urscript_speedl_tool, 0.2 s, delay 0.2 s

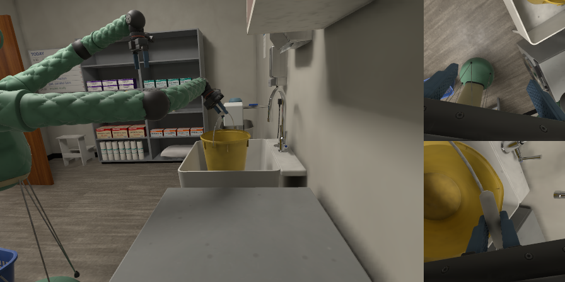R 57 188 1253, 57 77 -30, 67 -64 -37, 19. L -346 -82 1199, 0 100 0, 63 0 -78, 110. Camera 1277, -2 26 96, 100 6 0

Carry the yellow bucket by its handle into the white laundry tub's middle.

speedl(in_tool([-0.004, -0.133, 0.166, 0.00, 0.00, 0.00]), a=5) # right
rq_move(255) # right
speedl(in_tool([0.001, 0.001, 0.001, 0.00, 0.00, 0.00]), a=5) # left
rq_move(0) # left
